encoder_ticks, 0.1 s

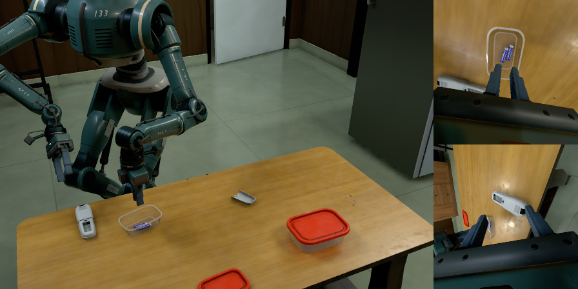R joints 81 12 -129 101 8 -41 -13, 433 63 630, 50 50 -71, -20 -72 -66, 69. L joints 17 32 -13 91 35 -102 -25, 439 340 612, -1 0 -100, 60 80 0, 17. Torso joints 248. Base. Camera 1299 964 1385, -80 -34 -50, -38 92 -2
2966,2183,585,3202,2144,1579,1897,69,2245,2410,1905,3089,2441,885,1762,17,248,0,0,2048

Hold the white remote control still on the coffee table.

2935,2131,570,3130,2129,1595,1597,69,2245,2410,1905,3089,2442,885,1762,17,248,0,0,2048
